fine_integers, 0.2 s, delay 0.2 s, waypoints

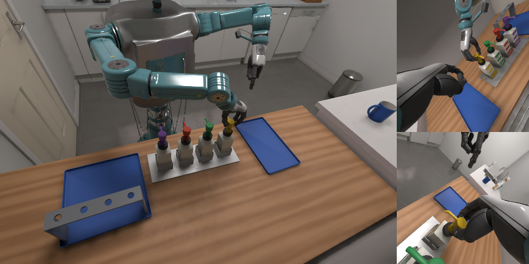R 554 48 201, 0 0 -100, 19 98 0, 24, tips 16 27 124, 24 66 126, 7 65 126. L 447 236 277, 6 -4 -100, -84 53 -7, 0, tips 32 -78 95, 28 -109 121, 5 -40 64. Base. Camera 869 -388 710, -50 44 -75, 57 81 10
55381,4766,20124,-2946,-31275,-19,2385,1640,2669,12438,2443,6571,12573,676,6538,12566,44689,23558,27750,-15022,27207,-935,0,3219,-7823,9489,2848,-10933,12120,536,-4009,6411,0,0,0

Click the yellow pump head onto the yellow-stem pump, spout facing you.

55389,4762,21554,-3108,-31332,-195,4116,1590,1561,12388,2444,7570,12523,676,7640,12518,44718,23590,27791,-15022,27207,-936,0,3197,-7733,9489,2866,-10894,12139,538,-4002,6432,-11,5,1
